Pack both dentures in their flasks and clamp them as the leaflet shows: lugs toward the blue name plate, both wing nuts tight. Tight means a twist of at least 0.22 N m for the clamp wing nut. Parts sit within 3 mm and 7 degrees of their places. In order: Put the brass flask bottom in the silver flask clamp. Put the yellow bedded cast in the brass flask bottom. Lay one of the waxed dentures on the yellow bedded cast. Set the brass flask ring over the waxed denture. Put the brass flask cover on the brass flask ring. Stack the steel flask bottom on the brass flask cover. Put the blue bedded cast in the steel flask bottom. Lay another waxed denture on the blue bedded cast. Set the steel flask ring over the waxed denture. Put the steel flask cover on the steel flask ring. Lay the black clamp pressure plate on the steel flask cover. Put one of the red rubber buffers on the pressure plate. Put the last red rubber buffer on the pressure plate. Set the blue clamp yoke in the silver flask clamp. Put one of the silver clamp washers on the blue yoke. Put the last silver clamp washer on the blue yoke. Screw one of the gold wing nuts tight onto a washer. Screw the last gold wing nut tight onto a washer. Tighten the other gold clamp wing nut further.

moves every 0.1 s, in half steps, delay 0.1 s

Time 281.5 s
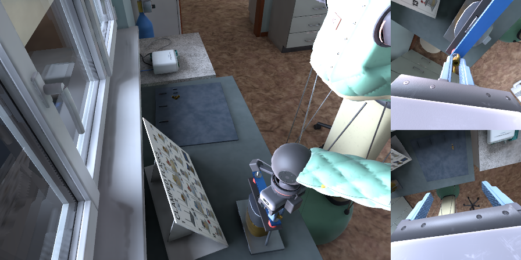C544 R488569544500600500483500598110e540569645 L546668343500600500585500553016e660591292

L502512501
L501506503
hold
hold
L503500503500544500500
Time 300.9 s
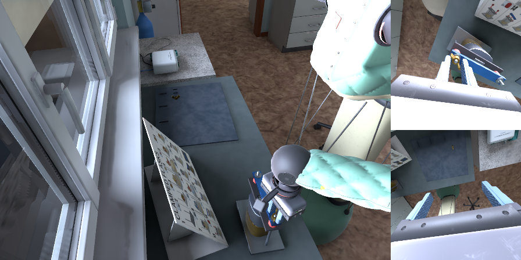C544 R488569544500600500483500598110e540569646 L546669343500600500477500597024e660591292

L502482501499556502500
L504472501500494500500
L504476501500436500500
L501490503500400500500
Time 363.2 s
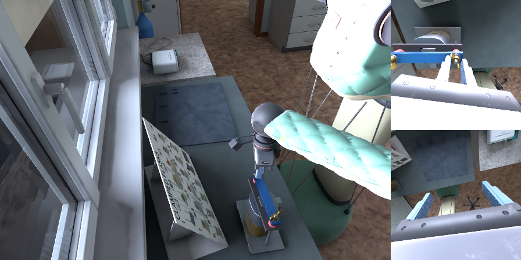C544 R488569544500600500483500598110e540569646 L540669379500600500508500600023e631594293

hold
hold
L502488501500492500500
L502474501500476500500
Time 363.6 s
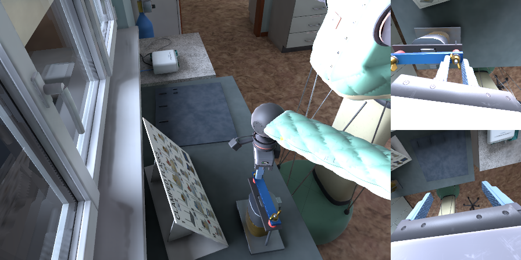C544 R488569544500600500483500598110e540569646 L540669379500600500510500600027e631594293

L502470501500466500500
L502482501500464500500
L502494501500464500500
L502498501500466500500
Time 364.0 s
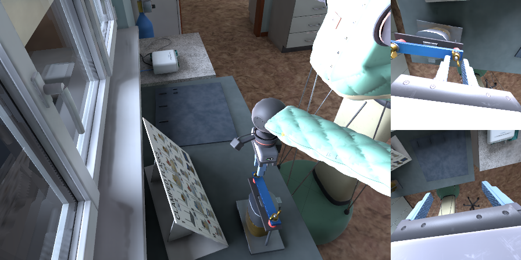C544 R488569544500600500483500598110e540569646 L540665379500600500486500599027e631593293

L502498501500466500500
L502498501500466500500
L501498503499466502500e489498501
L501496503499466502500
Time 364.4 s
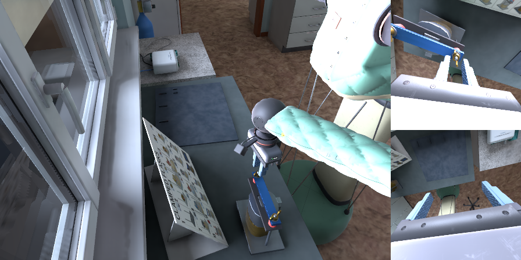C544 R488569544500600500483500598110e540568646 L540666379500600500463500593027e631594293

L502496501500466500500
L502498501500466500500
L502498501500466500500
L502498501500466500500
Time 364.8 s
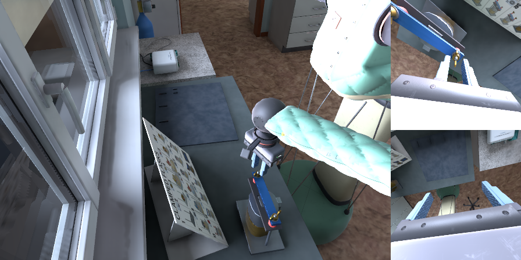C544 R488569544500600500483500598110e540568646 L540665379500600500443500582027e631593293

L502498501500466500500
L502496501500466500500
L502496501500466500500
L502496501500468500500
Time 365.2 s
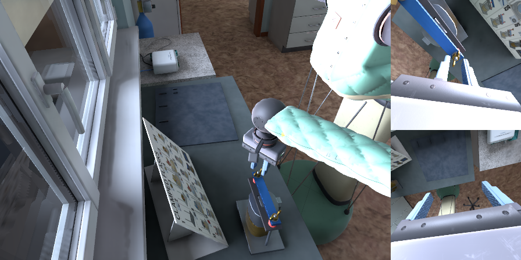C544 R488569544500600500483500598110e540568646 L540665379500600500423500564027e632594293

L504498501500468500500
L504498501500466500500
L502498501500466500500
L502498501500466500500e487496502
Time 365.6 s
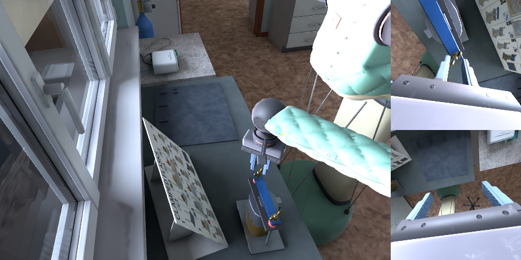C544 R488569544500600500483500598110e540568646 L540665379500600500410500543027e632594293

L501498503500466500500
L501496503500466500500
L502496501500466500500
L502496501500466500500
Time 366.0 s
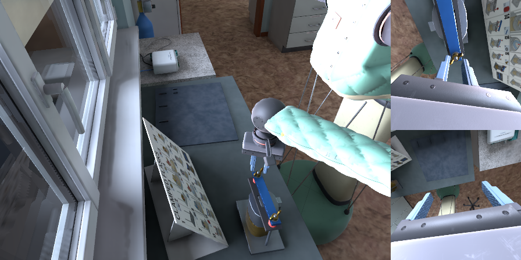C544 R488569544500600500483500598110e540568646 L540665379500600500402500520027e631594293

L502498501500466500500
L502498501500466500500
L502498501500466500500
L504498501500466500500
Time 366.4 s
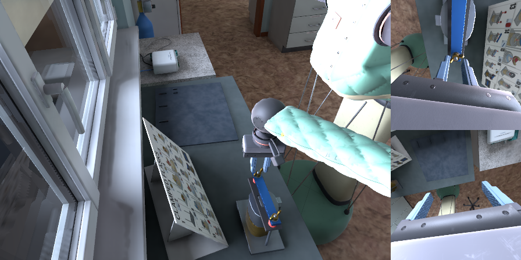C544 R488569544500600500483500598110e540568646 L540665379500600500400500496027e631594293

L504498501500466500500
L504496501500466500500
L501496503500466500500
L501498503500466500500
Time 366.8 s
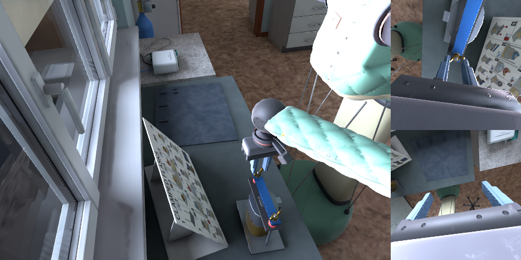C544 R488569544500600500483500598110e540568646 L540665379500600500403500475027e632595293

L502498501500466500500
L502496501500466500500
L502496501500466500500
L502498501500468500500
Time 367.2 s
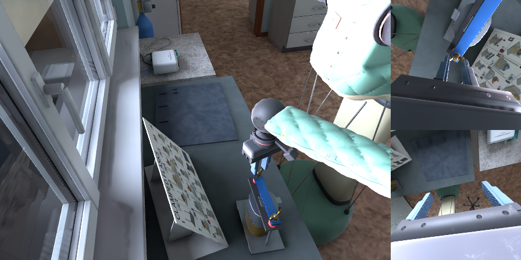C544 R488569544500600500483500598110e540568646 L540665379500600500412500452027e632595293

L502498501500466500500e489496501
L502498501500466500500
L502496501500466500500
L504498501500466500500
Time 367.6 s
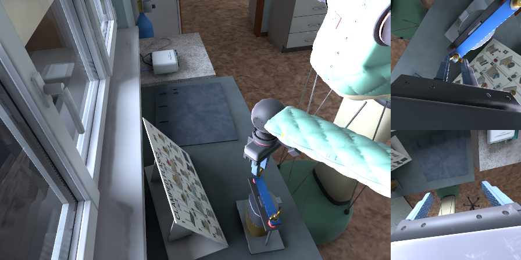C544 R488569544500600500483500598110e540568646 L540665379500600500429500430027e632594293

L501498503500466500500
L501498503500468500500
L503496486500466500500
L506496462499462502500
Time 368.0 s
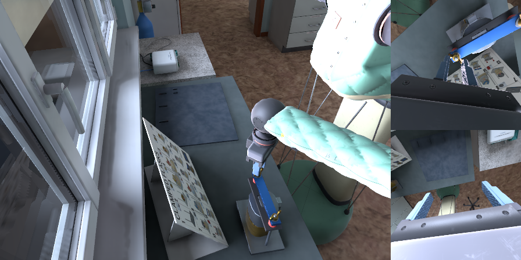C544 R488569544500600500483500598110e540568646 L540666379500600500447501415027e632595293

L510496432499460502500
L516498408500460500500
L515496391500460500500
L514496389500460500500
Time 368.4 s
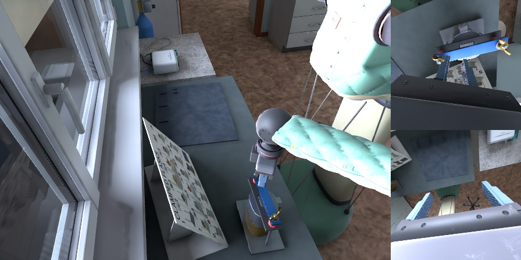C544 R488569544500600500483500598110e540568646 L542666364500600500474500403027e647591292

L513496399500460500500
L510498419500460500500
L507498448499446502500
L504496476497424501500
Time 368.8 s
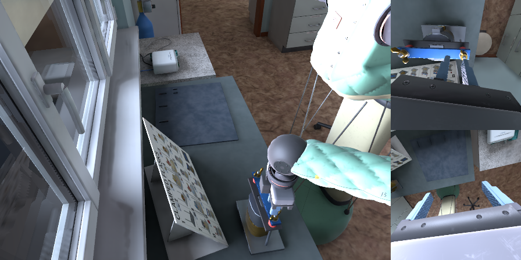C544 R488569544500600500483500598110e540568646 L544665344500600501503501400027e659588292

L503496497498426499500
L501496503500460500500
L501496503500488500500
hold
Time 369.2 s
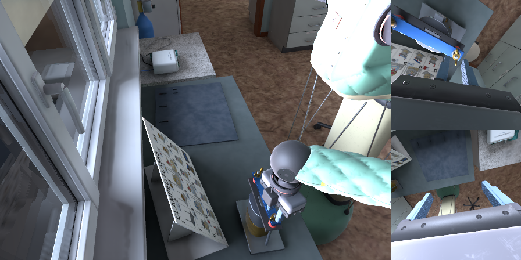C544 R488569544500600500483500598110e540568646 L545665342500600500542501409027e659588292

hold
L507502504500500500492
L508508507
L506516506
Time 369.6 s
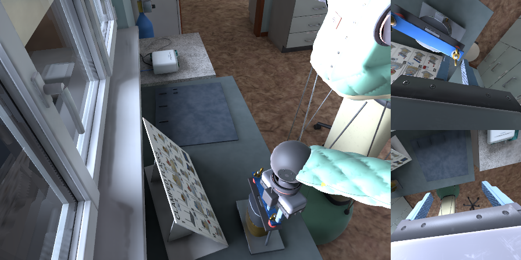C544 R488569544500600500483500598110e540568646 L545666342500600500542500409019e659588292

L503518503500506500500
L504512501500528500500
L501502503499552502500
L501496503499566502500
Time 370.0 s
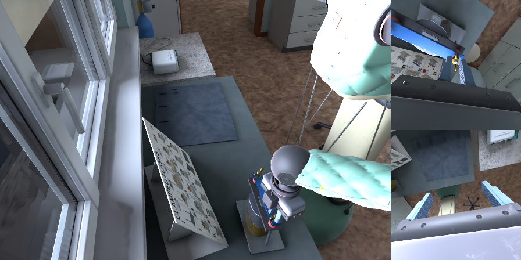C544 R488569544500600500483500598110e540568646 L546669343500600500531500405019e659589292

L501496503500570500500
L503496503498568499500
L501496503500566500500
L501496503500568500500
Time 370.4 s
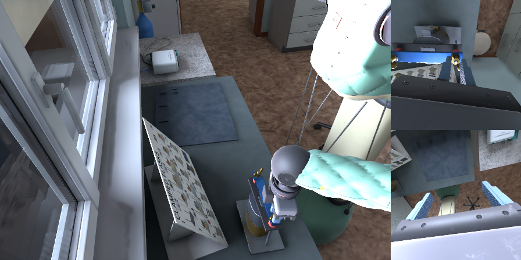C544 R488569544500600500483500598110e540568646 L546669343500600500482500402020e659589292

L501496503500568500500
L501496503499570502500
L501496503499568502500
L501496503500570500500
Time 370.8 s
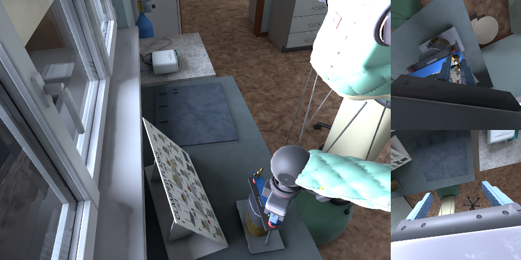C544 R488569544500600500483500598110e540568646 L546669343499600500439500421021e659589292

Re496502494 L501496503498570499500e485498499
L501496503499568502500
L501496503499572502500
L501496503500574500500
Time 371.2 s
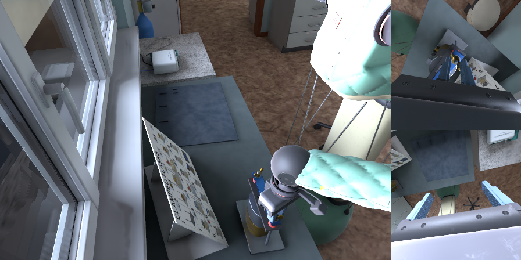C544 R488569544500600500483500598110e540568646 L546669343499600500409500458021e659588292

L503496503498572499500
L501496503498570499500
L501496503500570500500
L501496503500568500500
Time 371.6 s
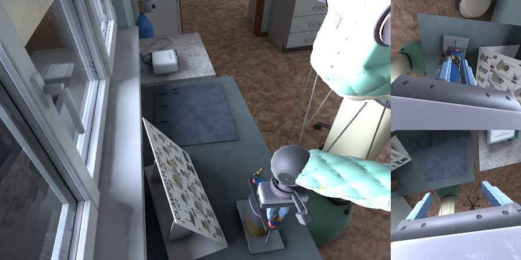C544 R488569544500600500483500598110e540568646 L546669343500600500400500507021e659589292

L503496503499566502500
L503496503499552502500
L503496503500536500500
L503496503500526500500
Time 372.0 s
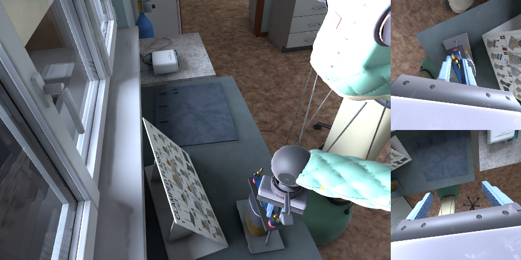C544 R488569544500600500483500598110e540568646 L546669343499600500410499543021e659589292

L501496503500524500500
L501496503500526500500
L503496503500526500500
L503496503500524500500
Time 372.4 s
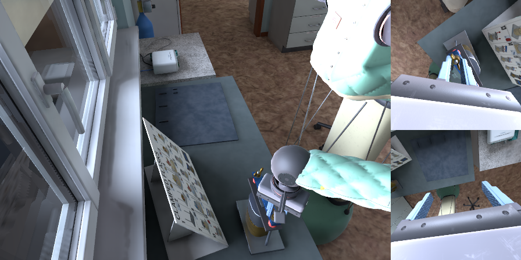C544 R488569544500600500483500598110e540568646 L546669343500600500418500558021e659589292

L503496503500524500500
L503496503500526500500
L503496503500526500500
L503496503500524500500
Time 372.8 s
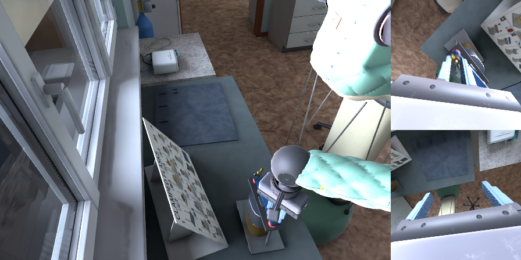C544 R488569544500600500483500598110e540568646 L546669343500600500430499572021e659589292

L503496503500524500500
L503496503500520500500
L503496503500516500500
L503496503500512500500
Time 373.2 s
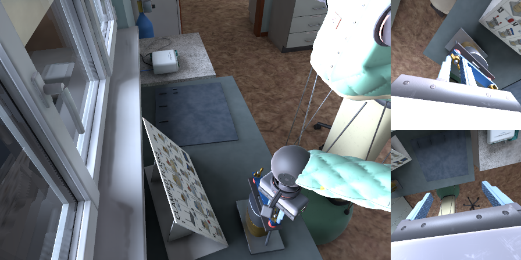C544 R488569544500600500483500598110e540568646 L545669343500600500441499580021e659589292

L503496503500512500500
L503496503500512500500
L503496503500512500500
L503496503500512500500
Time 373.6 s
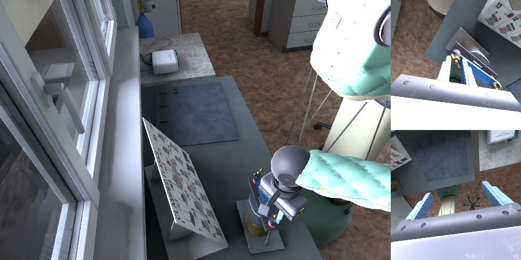C544 R488569544500600500483500598110e540568646 L545669343500600500446499584021e659589292

L503496503500512500500
L503496503500512500500
L503496503500512500500
L503496503500514500500
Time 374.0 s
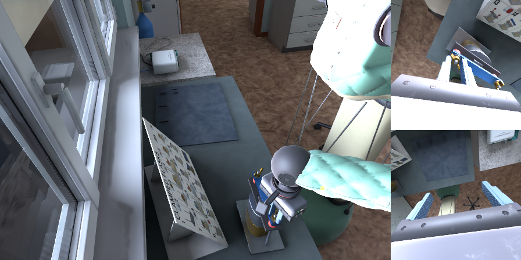C544 R488569544500600500483500598110e540568646 L545669343500600500452499588021e659589292

L503496503500514500500
L503496503500520500500
L503496503500526500500
L503496503500530500500
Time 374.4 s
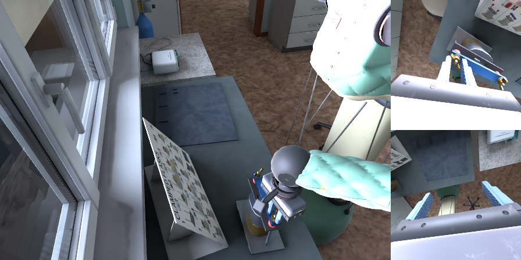C544 R488569544500600500483500598110e540568646 L545669343500600501462499593022e659589292

L503496503498532499500
L503496503498532499500
L503496503500532500500
L501496503500524500500
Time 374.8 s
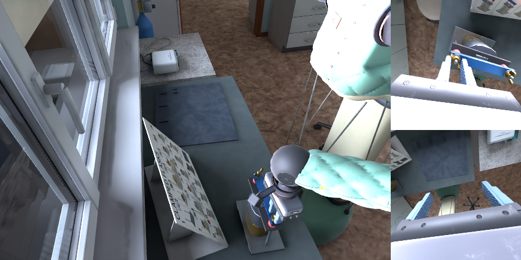C544 R488569544500600500483500598110e540568646 L546669343500600500481500598022e659589292

L503496503500518500500
L501496503500516500505
L501496503500498500500
hold
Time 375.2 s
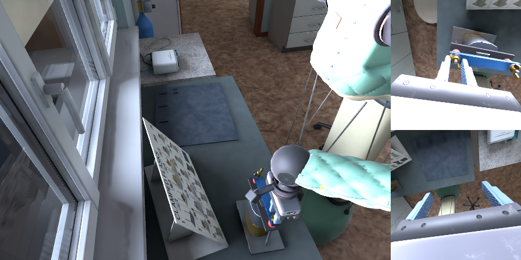C544 R488569544500600500483500598110e540568646 L546669343500600500490500600024e659589292

hold
hold
hold
L501496503500502500517
hold
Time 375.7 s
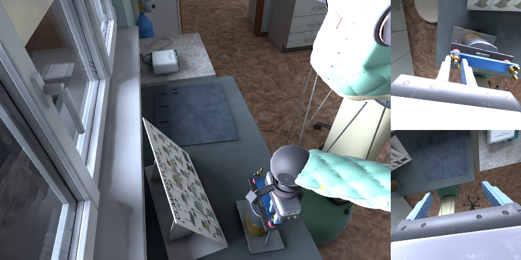C544 R488569544500600500483500598110e540568646 L546669343500600500486500599029e659589292

hold
hold
L502488501
L502458501
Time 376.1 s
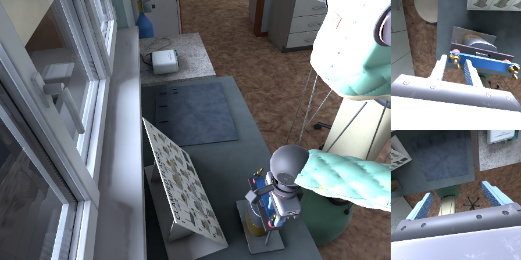C544 R488569544500600500483500598110e540568646 L545669343500600500487500599040e659589292

L504426506
L511398512
L520390523
L533402541
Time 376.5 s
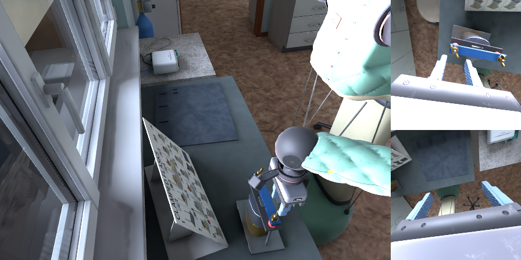C544 R488569544500600500483500598110e540568646 L547651345500600500487500599040e662586292

L540422551
L539446549
L530464537
L517482518
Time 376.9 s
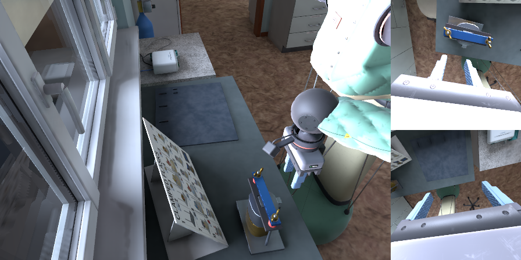C544 R488569544500600500483500598110e540568646 L554639354500600500487500599040e665584292

hold
hold
L501498503
hold
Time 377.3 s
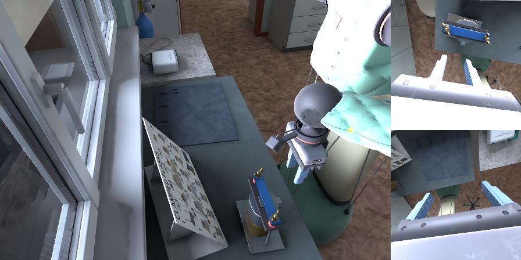C544 R488569544500600500483500598110e540568646 L555638354500600500487500599040e665584292

hold
L503496505
hold
hold
hold
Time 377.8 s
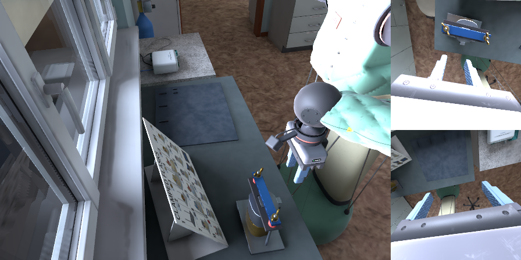C544 R488569544500600500483500598110e540568646 L555638355500600500487500599040e665584292

hold
hold
hold
hold
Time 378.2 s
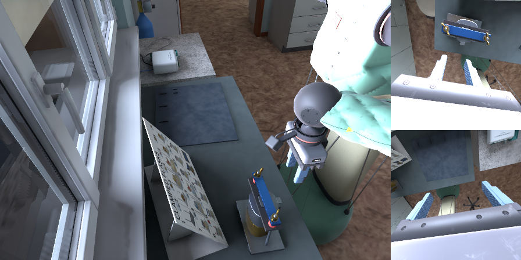C544 R488569544500600500483500598110e540568646 L555638355500600500487500599040e665584292

hold
hold
hold
hold
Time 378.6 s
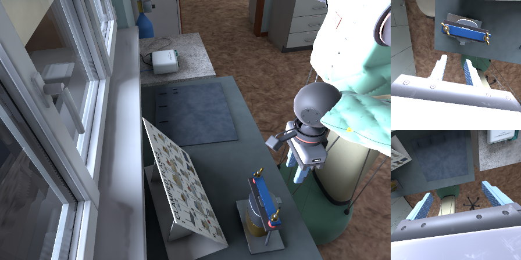C544 R488569544500600500483500598110e540568646 L555638355500600500487500599040e665584292

done
